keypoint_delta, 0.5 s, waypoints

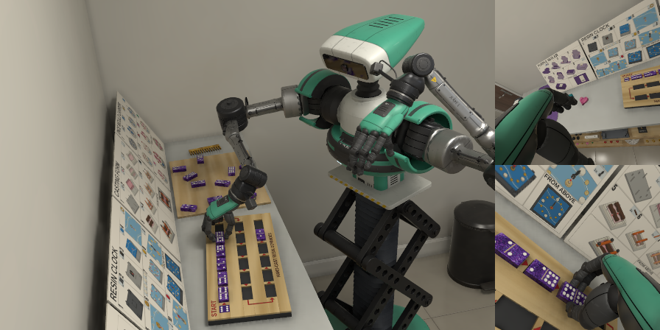R -151 953 1376, -6 100 6, -99 -6 -11, 21, tips 15 29 124, 23 65 125, 7 64 125, -10 43 56, -22 42 51. L 235 573 1091, -3 100 -1, 83 3 55, 96, tips 15 12 123, 21 -106 124, 4 -106 125, -13 -107 122, -28 -104 102. Base. Camera 992, -3 46 89, 100 7 0

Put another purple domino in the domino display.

R495501507495500486524503490t502520494i499491498m499490496r500500500l501499500 L500500500 B500500500
